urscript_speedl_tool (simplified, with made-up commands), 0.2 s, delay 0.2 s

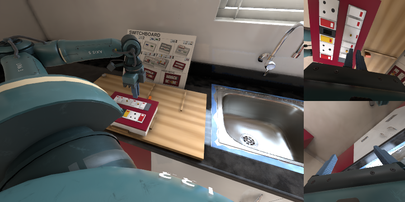R 635 166 -241, 0 100 0, -68 0 74, 110. L -71 357 423, 0 100 0, 28 0 96, 10. Base. Head 47 43. Camera 468, 0 69 73, 100 0 0

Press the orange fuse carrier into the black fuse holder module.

right: speedl(in_tool([0.000, 0.000, 0.000, 0.00, 0.00, 0.00]), a=5)
right: rq_move(0)
left: speedl(in_tool([-0.077, 0.115, 0.067, -0.01, 0.01, -0.15]), a=5)
left: rq_move(176)
set_base([0.000, 0.000, 0.00])
set_head([0.00, 0.00])
